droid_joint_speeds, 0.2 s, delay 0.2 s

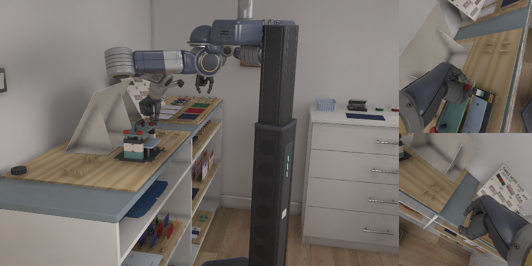R joints 95 74 -81 123 77 -69 6, 387 -301 213, -1 0 -100, 94 34 -1, 17, tips 15 25 124, 15 69 125, 6 43 74, -10 40 66, -22 39 60. L joints 51 89 -111 127 40 -55 70, 396 105 138, 0 0 -100, -91 41 0, 6, tips 17 -33 124, 19 -62 125, 7 -45 62, -10 -43 55, -22 -42 51. Torso joints 653. Base. Camera -666 1453 569, 50 -82 -27, -85 -53 1

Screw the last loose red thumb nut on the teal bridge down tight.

[0.00, 0.00, 0.00, 0.00, 0.00, 0.00, -0.01, 0.83, 0.000, 0.000, 0.000, 0.000, 0.000, 0.000, 0.000, 0.000, 0.000, 0.000, 0.000, 0.000, 0.000, 0.000, 0.000, 0.00, 0.00, 0.00, 0.00, 0.00, -0.01, 0.00, 1.00, 0.000, 0.000, 0.000, 0.000, 0.000, 0.000, 0.000, 0.000, 0.000, 0.000, 0.000, 0.000, 0.000, 0.000, 0.000, 0.000, 0.000, 0.000, 0.00]
